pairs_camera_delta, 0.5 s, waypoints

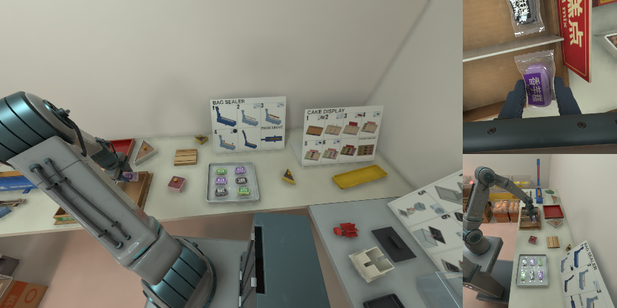R -475 100 787, -1 52 86, -1 -86 52, 37. Base. Head -86 46. Camera 723, 0 -70 -72

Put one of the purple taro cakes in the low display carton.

position x=+0 y=+13 z=+16 rotation rx=+0.1 ry=-0.4 rz=-0.1 grip=-1 | base forward=+0 left=+0 turn_left=+0.0
